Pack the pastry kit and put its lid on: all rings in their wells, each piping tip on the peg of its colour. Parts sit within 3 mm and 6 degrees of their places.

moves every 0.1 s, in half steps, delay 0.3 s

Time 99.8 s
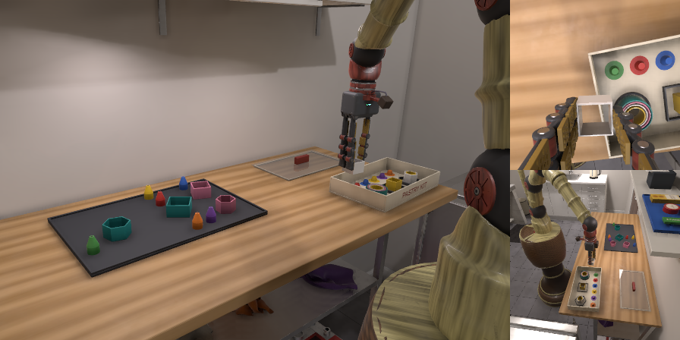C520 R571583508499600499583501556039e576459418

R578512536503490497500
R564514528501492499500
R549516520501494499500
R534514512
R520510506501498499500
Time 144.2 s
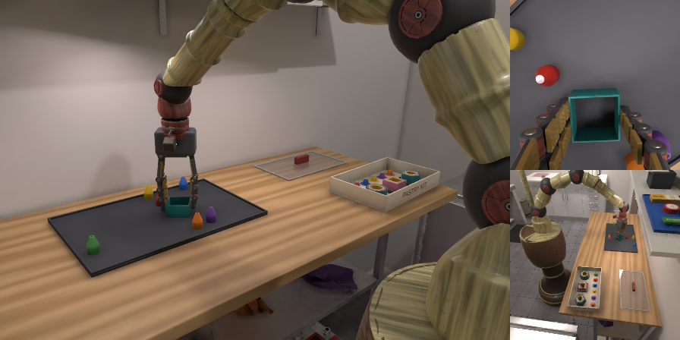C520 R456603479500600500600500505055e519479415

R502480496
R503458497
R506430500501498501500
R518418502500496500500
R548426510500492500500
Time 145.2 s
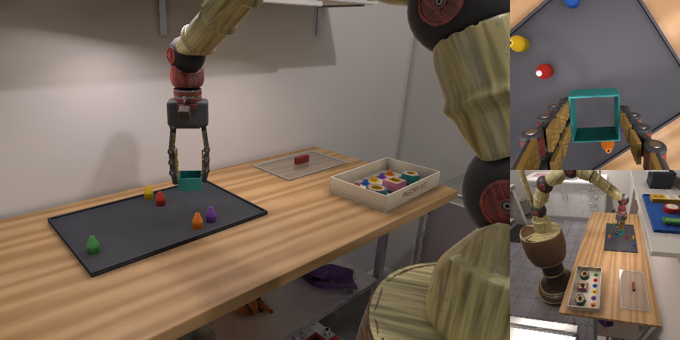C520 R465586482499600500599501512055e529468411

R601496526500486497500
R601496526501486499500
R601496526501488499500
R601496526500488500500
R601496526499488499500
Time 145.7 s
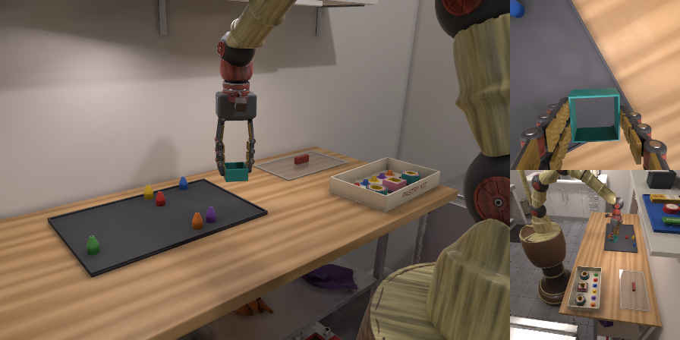C520 R490583490499600500598501522055e542462413

R601496526500488497500
R601496526501488499500
R601496526501486499500
R601496526501486499500
R600496527501488499500
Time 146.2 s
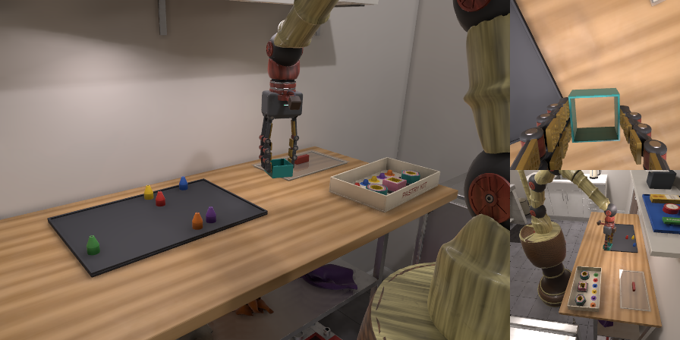C520 R518583498499600500594501534055e555460415

R601496529501488499500
R601496529500488497500
R601498526500488497500
R601498526501488499500
R601498526501488499500
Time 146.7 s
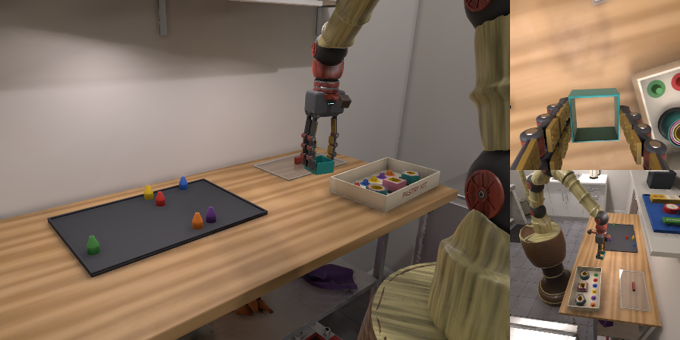C520 R545583506499600500589501545055e567460418

R600500527501488499500
R598504526501486499500
R598506526501488499500
R590510523501490499500
R579514520501490499500
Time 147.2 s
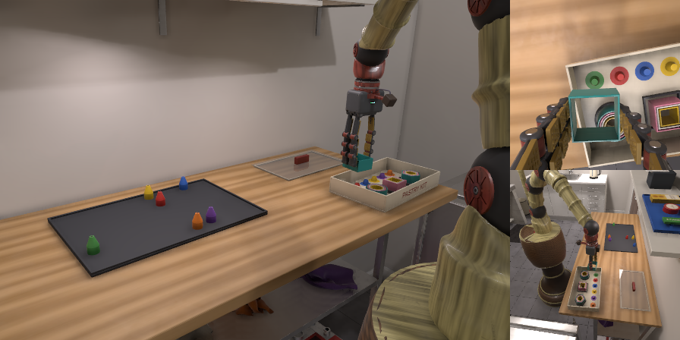C520 R576584515499600500583501556055e578462424

R563516515501492499500
R549516511501494499500
R532512508501494499500
R520508503
R510502499
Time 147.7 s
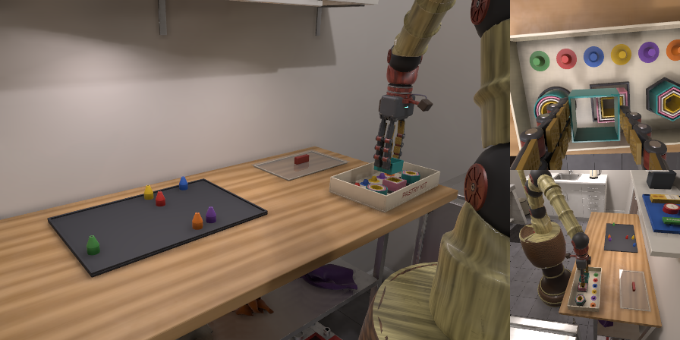C520 R597587522499600500577501564055e588468430

hold
hold
hold
R500510497
R501524499
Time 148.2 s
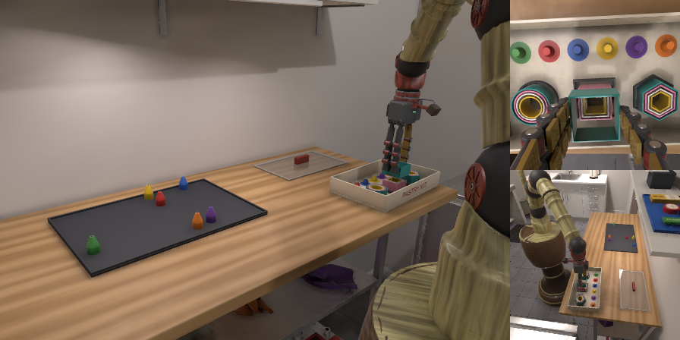C520 R604591524500600501575500567055e591470432

R501528499
R501522499
R500522497
R499522496
R500522497
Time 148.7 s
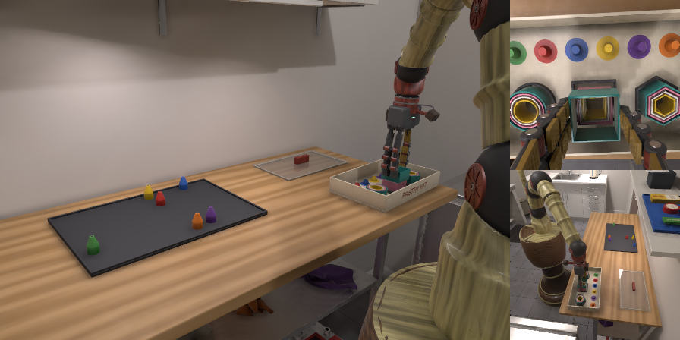C520 R604595524500600500575500567055e591473433

R500518497
R502512496
R502506496
hold
R500498497
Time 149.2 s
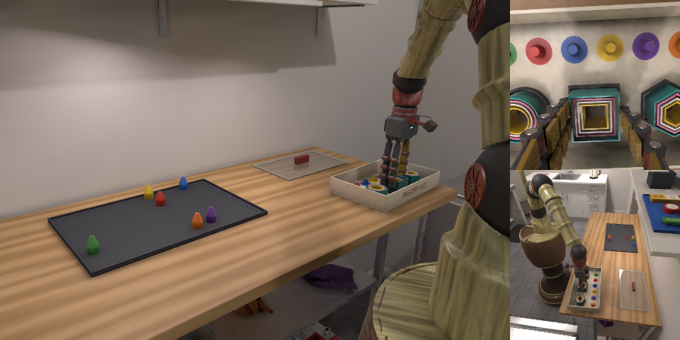C520 R604602524500600500575500567055e591476436

hold
hold
R500498497499500501510
R500498497499500501506
hold
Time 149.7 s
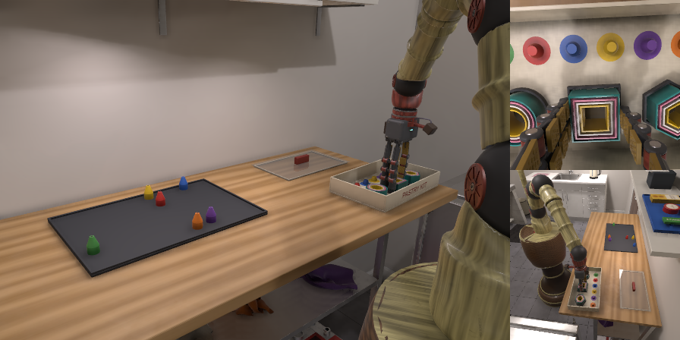C520 R604603524500600501575500567055e591476436

hold
R501496499
hold
R501484499
R500466497
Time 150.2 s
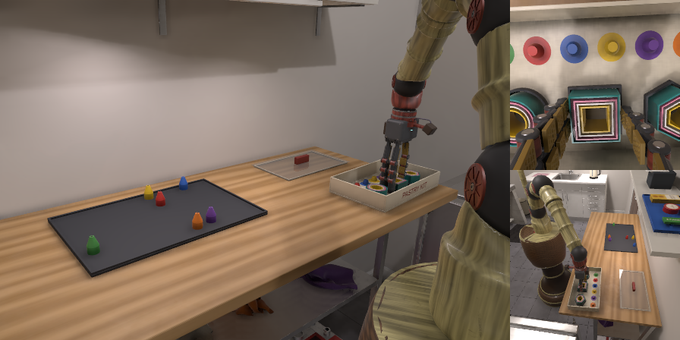C520 R603604524500600500575500567061e591477436

R492446491501498499500
R475432482500496500500
R447438470500494500469
R422458458500490500500
R407478450499488501500
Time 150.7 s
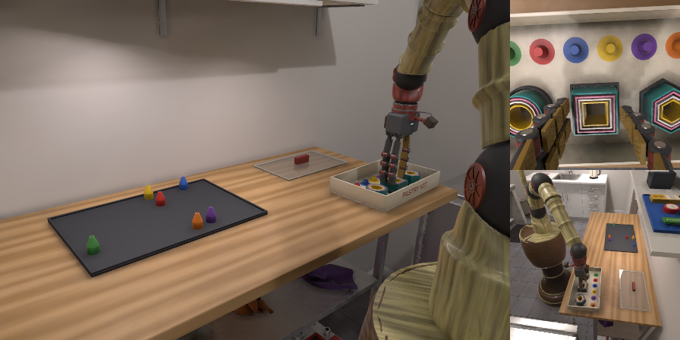C520 R603599524500600500575500567061e590473434

R403488449499488501500
R403494449499490501500
R403496449499490501500
R403496449500488503500
R403496446499488501500
